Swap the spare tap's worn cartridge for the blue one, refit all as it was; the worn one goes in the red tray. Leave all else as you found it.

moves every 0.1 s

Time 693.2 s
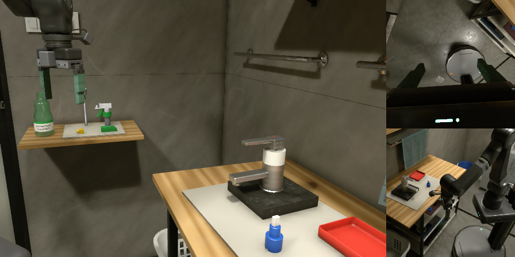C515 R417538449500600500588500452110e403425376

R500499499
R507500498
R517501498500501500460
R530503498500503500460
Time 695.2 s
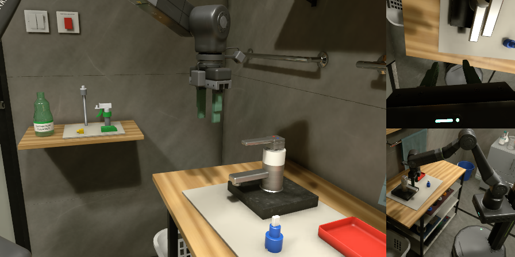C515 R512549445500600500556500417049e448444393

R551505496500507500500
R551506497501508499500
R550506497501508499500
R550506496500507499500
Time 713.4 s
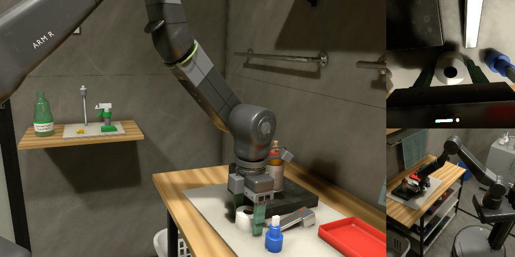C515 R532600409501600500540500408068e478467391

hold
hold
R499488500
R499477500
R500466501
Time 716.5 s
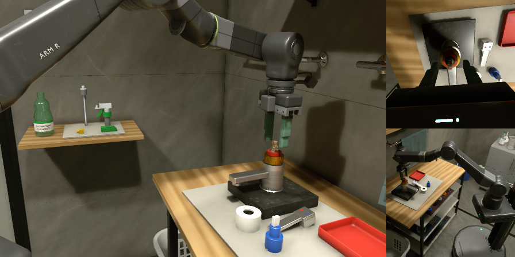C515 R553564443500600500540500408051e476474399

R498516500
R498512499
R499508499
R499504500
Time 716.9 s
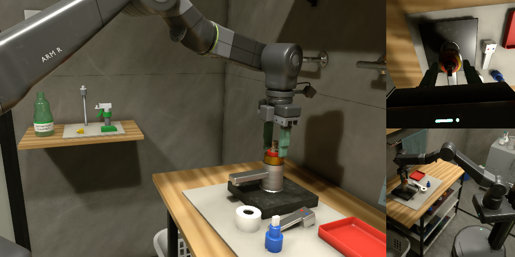C515 R553569443500600500540500408051e477477400

R499501500
hold
R499499499500500499460
R499499500500500499460
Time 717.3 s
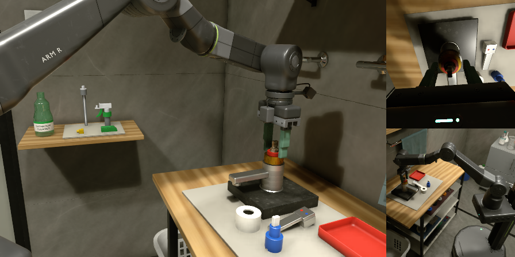C515 R553569443500600500540500408051e477477400

R498498500500500500460
R498499500500500500460
R499499499500500500490
R499499499500500500490
R499499499500500500490
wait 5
R499494499
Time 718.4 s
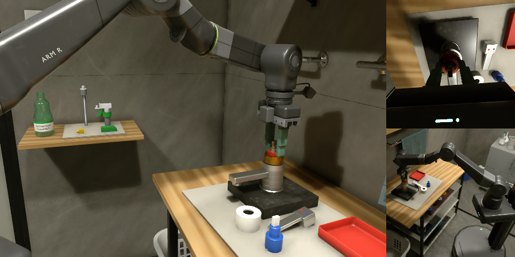C515 R553569443500600500540500408035e477477400

R499488499
R499481499
R498478499
R499477500
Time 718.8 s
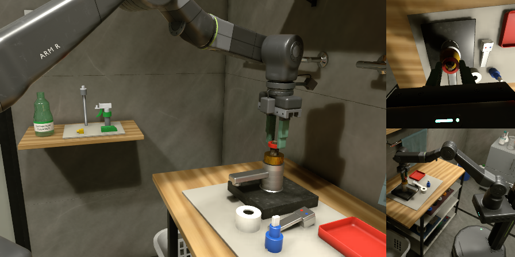C515 R553563442500600500540500408035e476474399

R498481500
R498489500
hold
hold
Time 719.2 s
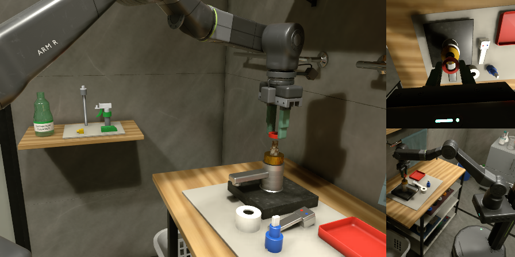C515 R553558443500600500540500408035e475472399

hold
R490497503
R480497506
R468503510
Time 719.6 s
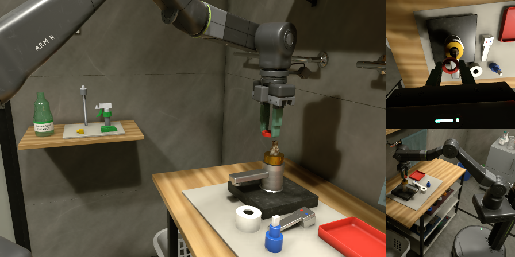C515 R547557445500600500540500408035e473469399

R460513513
R458521514
R460526513
R463532512
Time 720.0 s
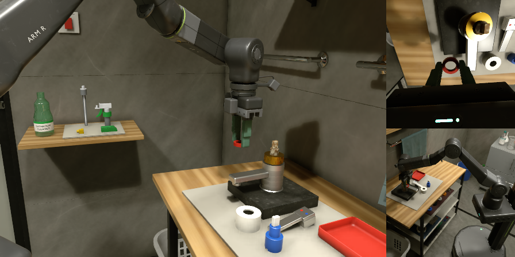C515 R532566450500600500540500408035e464464403

R467537510
R473541508
R479543506
R486543504
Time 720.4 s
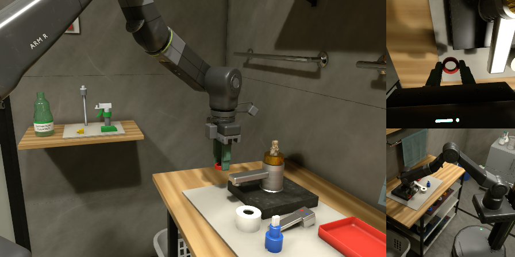C515 R519586454500600500540500408035e462468409

R491540503
R496531501
R498521499
R499513499
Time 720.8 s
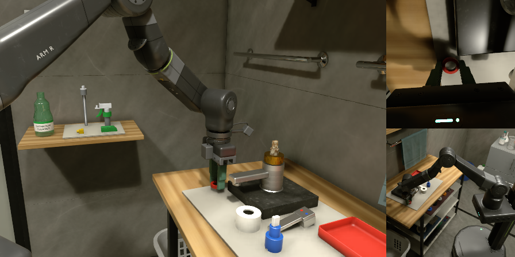C515 R517599455500600500540500408035e463476413

R499509499501500500516
R500504500
hold
hold
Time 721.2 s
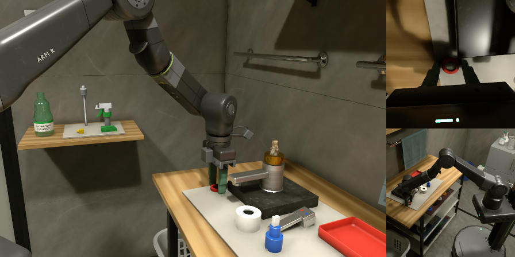C515 R518601455500600500540500408051e464478414

hold
R499499499
hold
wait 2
R499489500
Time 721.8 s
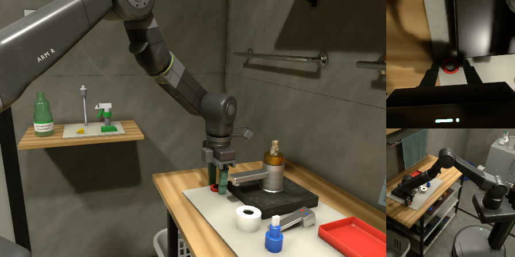C515 R518601455500600500540500408051e464478414

R500478499500502500513
R503469498500510500500
R506466497500521500500
R510465496500534500500
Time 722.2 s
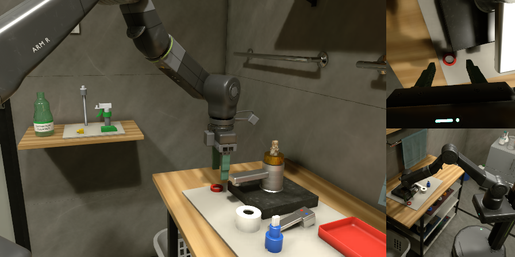C515 R520587454500600501518501402064e462471410

R514466495500544500500
R516467494500549500500
R518468493500551500500
R520470492500551500500
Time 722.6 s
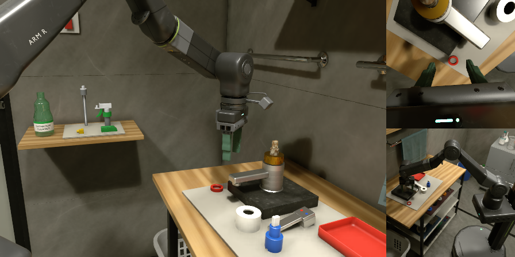C515 R526575452500600500455500411064e463466405

R521470492500551500500
R522472492500551500500
R523473491500551500500
R525475491500551500500
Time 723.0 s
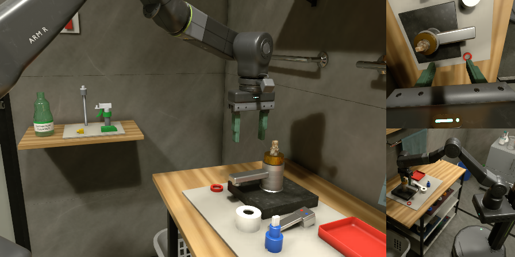C515 R537562448500600500405500468064e466464401

R526477490500551500500
R528481490500550500500
R528486490500546500500
R521499492500534500500
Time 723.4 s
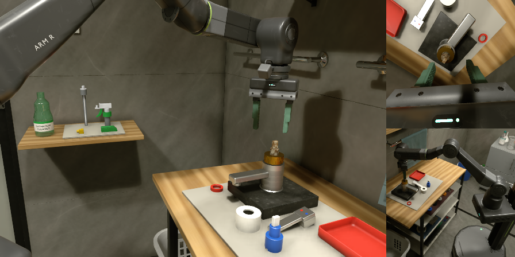C515 R550554444499600500412500547064e473469399

R512509495500522499500
R504508497500511499500
hold
hold
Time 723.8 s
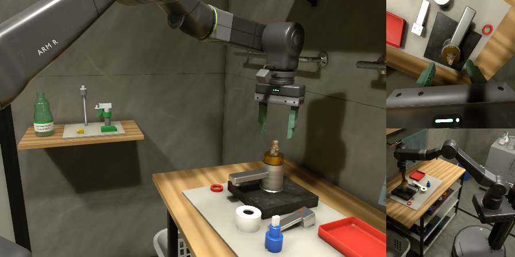C515 R553557443500600500420500559064e475472399

hold
R499506500500500500500
R499514500
R498519500
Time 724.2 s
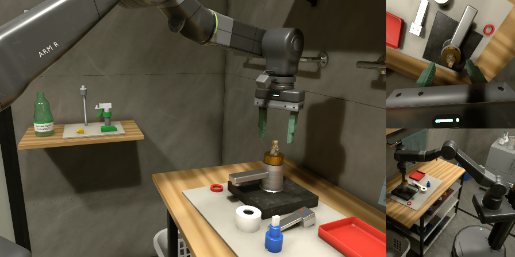C515 R553561443500600500420500559064e476473399

R498521500
R498521500
R499518499
R499515499
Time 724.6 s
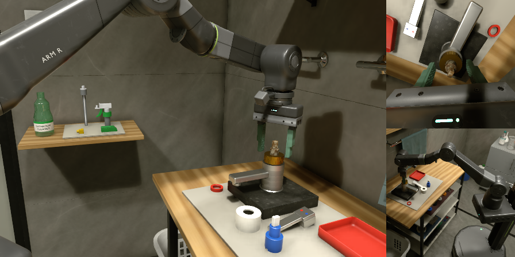C515 R553570443500600500419500559064e477477400

R499512500
R499507500
R499503500
R498501499
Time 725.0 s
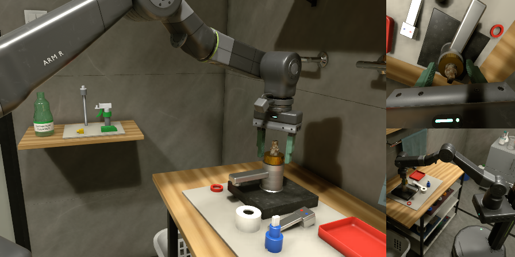C515 R553574443500600500419500559064e478479401

hold
hold
R499499500500501500460
R499499500500501500460
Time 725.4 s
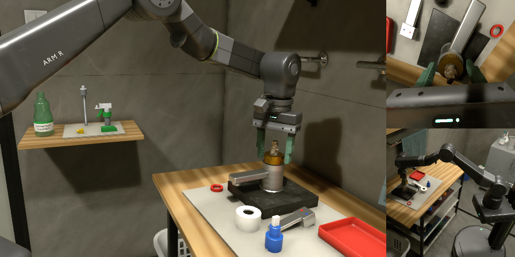C515 R553574443500600500420500560064e478479401

R499499499500500500460
R499499499
hold
R499499500500500500460
R499499500500500500490
R499499500500500499490
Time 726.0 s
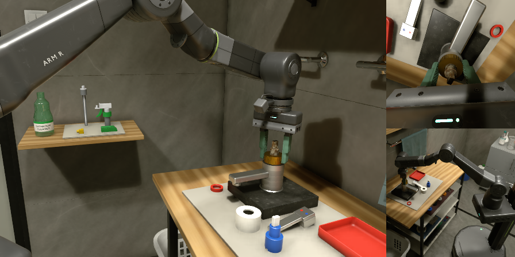C515 R553574443500600500420500560048e478479401

R499499500500500499490
R499499500500500500500
hold
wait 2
R499499500500477500500
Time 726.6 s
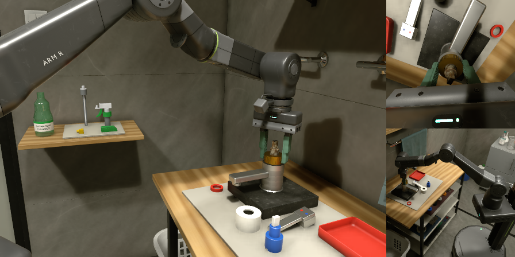C515 R553574443500600500420500560048e478479401

R499498500500454500500
R499498500500446500500
R499497500500445500500
R499497500500445500500
